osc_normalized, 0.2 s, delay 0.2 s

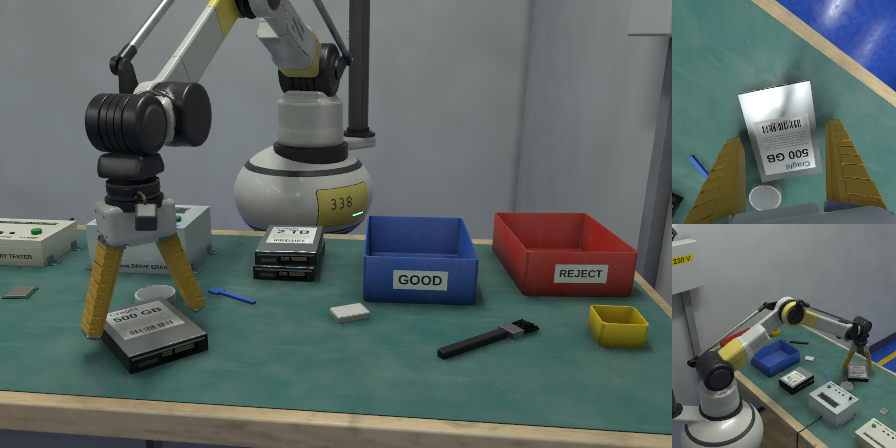R 466 -592 889, 0 0 -100, -2 -100 0, 111. Camera 1197 -859 1249, -75 60 -29, 63 78 0

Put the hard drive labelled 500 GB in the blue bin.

[0.000, -0.002, -0.025, 0.000, 0.000, 0.000, -1.00]
